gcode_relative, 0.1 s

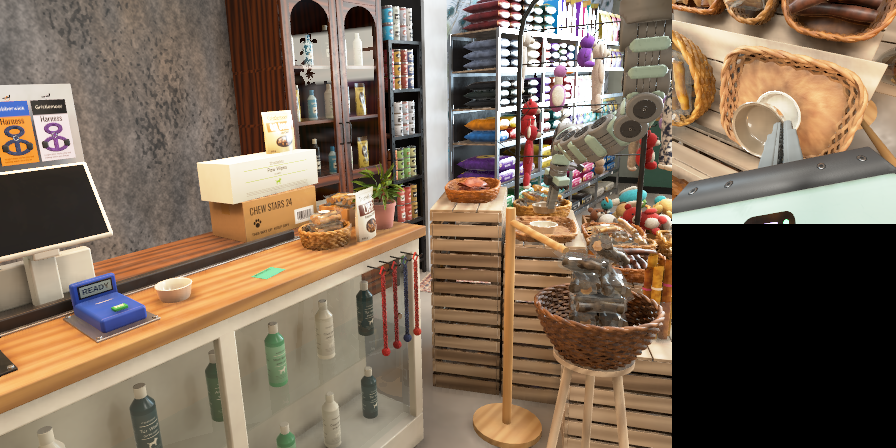R 665 -157 133, 30 -6 -95, -94 17 -31, 3. Base. Camera -1026 1227 607, 94 -26 -24, -28 -96 -6

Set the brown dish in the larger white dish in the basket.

G91 G1 X0.0 Y0.1 Z-11.7 A0.0 B0.0 C0.0 S0.2
